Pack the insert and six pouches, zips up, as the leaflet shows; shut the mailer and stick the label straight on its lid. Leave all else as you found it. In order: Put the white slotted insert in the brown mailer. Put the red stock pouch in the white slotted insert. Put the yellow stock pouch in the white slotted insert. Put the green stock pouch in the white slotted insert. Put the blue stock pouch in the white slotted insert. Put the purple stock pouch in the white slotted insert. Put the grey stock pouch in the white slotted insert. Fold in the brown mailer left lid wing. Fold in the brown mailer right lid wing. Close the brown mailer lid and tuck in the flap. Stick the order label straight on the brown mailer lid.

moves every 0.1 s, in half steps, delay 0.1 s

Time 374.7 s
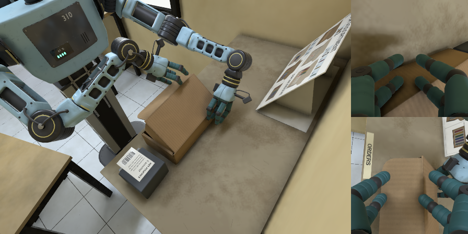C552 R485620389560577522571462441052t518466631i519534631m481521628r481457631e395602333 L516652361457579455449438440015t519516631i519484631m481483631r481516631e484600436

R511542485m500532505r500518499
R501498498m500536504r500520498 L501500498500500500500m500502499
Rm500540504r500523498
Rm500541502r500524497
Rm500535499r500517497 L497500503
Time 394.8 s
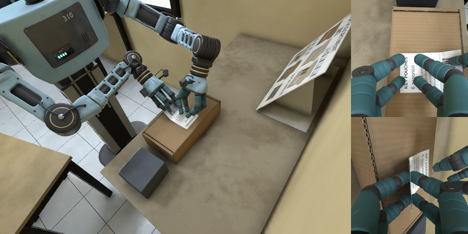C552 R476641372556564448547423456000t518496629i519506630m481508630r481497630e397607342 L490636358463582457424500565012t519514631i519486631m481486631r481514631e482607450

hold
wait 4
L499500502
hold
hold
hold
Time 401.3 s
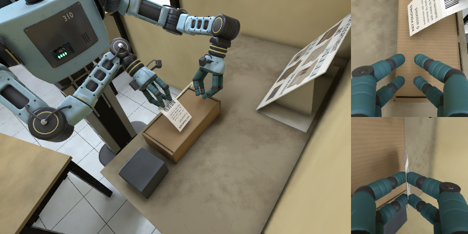C552 R475622363556564448548424457000t519491628i519502627m481504628r481492629e397600333 L508629373462582457425500566012t519514631i519486631m481485631r481514631e486602458

R529498514
R512498507
R502498501501500498500
hold
hold
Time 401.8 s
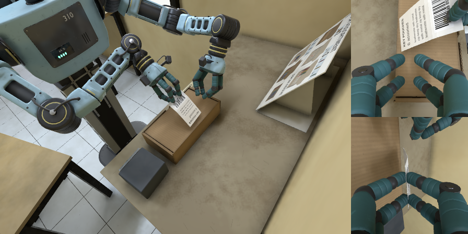C552 R483622366557564449548423457000t519491628i519502627m481504628r481492629e401598337 L508629373462582457425500566012t519514631i519486631m481485631r481514631e486602458

R497500501
hold
R497502503500502500500
R494504504500506500500
R492508508500510500500
R491512507500512500500
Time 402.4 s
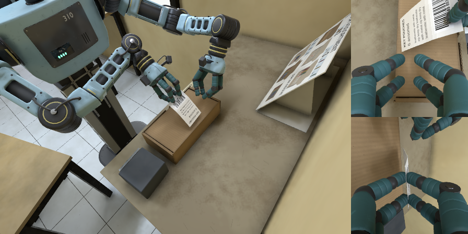C552 R482623366555564447547423456000t519491628i519502627m481504628r481492629e402599339 L508629373462582457425500566012t519514631i519486631m481485631r481514631e486602458

R491518507500512500500
R490522509
R490528509500506500500
R486534512
R481538514
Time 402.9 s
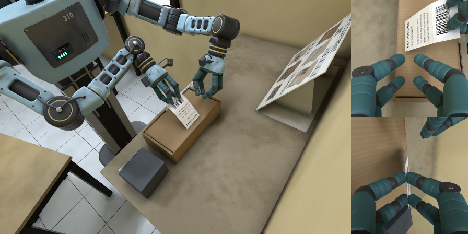C552 R481628368552564444544424453000t519491628i519502627m481504628r481492629e402601342 L508629373462582457425500566012t519514631i519486631m481485631r481514631e486602458

R478540515
R478542515t500508497i500487492m500483490r500516492
R481542514
R482540512
R485532509
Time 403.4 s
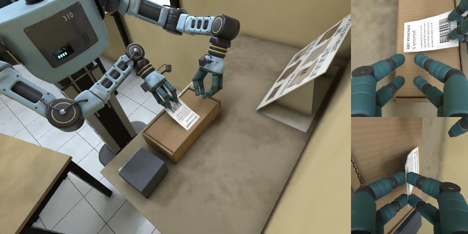C552 R477637371552564444544423453000t519491629i519502627m481504628r481492629e399605344 L508629373462582457425500566012t519514631i519486631m481485631r481514631e486602458

R489522506
R494512504
hold
R497502501
hold
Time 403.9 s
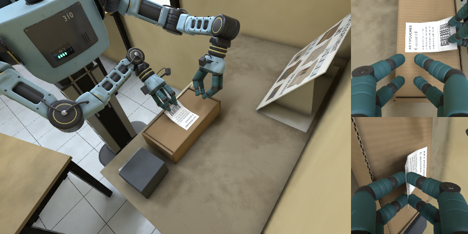C552 R476640372552564444544424453000t519491629i519502627m481503628r481492629e399607344 L508629373462582457425500566012t519514631i519486631m481485631r481514631e486602458

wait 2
Rt500506497i500489494m500487492r500512494
R498498499t500502499i500496498m500495497r500504498
Rt500499500i500501500m500501500r500499500e504492495
Rt500497500i500503500m500503500r500497500
R498498499t500495500i500505500m500505500r500495500
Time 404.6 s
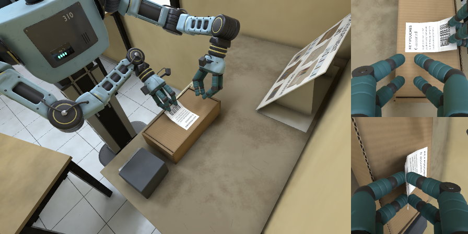C552 R476640372552564444544424453000t519489629i519503627m481505628r481491629e399606344 L508629373462582457425500566012t519514631i519486631m481485631r481514631e486602458

Rt500484501i500519502m500519502r500484501
Rt500481502i500519503r500481502
Rt500482502i500515503m500514502r500482501
Rt500488501i500508502m500507501r500487501
Ri500505501m500504501r500492500
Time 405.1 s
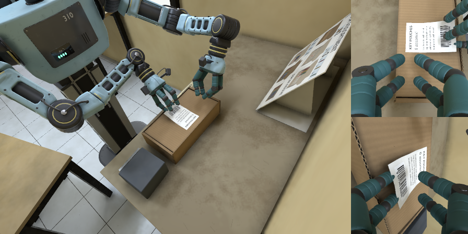C552 R476640372552564444544424453038t519468631i519522630m481523630r481471631e399606344 L508629373462582457425500566012t519514631i519486631m481485631r481514631e486602458

Rt500506499i500489497m500489497r500511498
Rt500520495i500472489m500472489r500532490
Rt500530489i500460478m500460478r500545479
Rt500522492i500472484m500472484r500532484
R498498499t500509498i500489496m500486494r500516494
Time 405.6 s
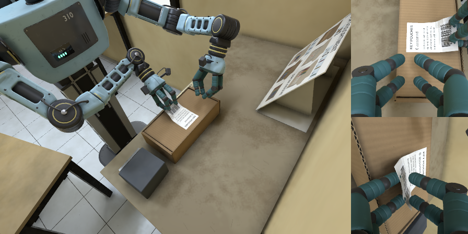C552 R476640372552564444544424453000t519488625i519499621m481502623r481492625e399606344 L508629373462582457425500566012t519514631i519486631m481485631r481514631e486602458

Rt500502502i500499503m500494500r500507500
R499496497t500496503i500506505m500501503r500498502
R501494498t500494503i500509505m500504503r500495503
R502494496t500494502i500509504m500505502r500493502
R502494496i500508504m500508503
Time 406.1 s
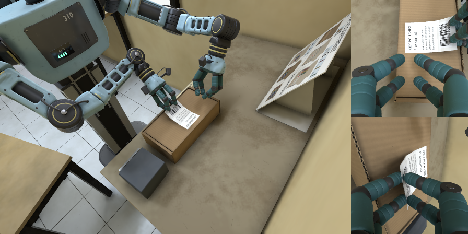C552 R477639372552564444544424453005t519483629i519504627m481505627r481488629e399606344 L508629373462582457425500566012t519514631i519486631m481485631r481514631e486602458

R502494496t500498501
R502494496t500498501i500504502m500505502r500497501
R502494496i500504501
Rt500498500m500503501r500497500
R499496497i500503500r500498500
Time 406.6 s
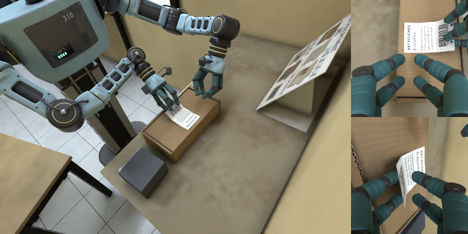C552 R478638371552564444544424453016t519479631i519512630m481512630r481483630e400605343 L508629373462582457425500566012t519514631i519486631m481485631r481514631e486602458

R499496497m500502501
hold
Rt500499500
Rm500501500r500499500
hold
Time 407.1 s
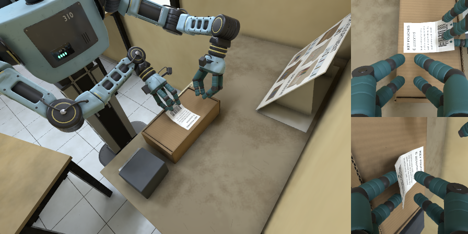C552 R478638371552564444544424453020t519478631i519514630m481514631r481482630e400605343 L508629373462582457425500566012t519514631i519486631m481485631r481514631e486602458

hold
Ri500501500
hold
hold
R498496499
R498494499
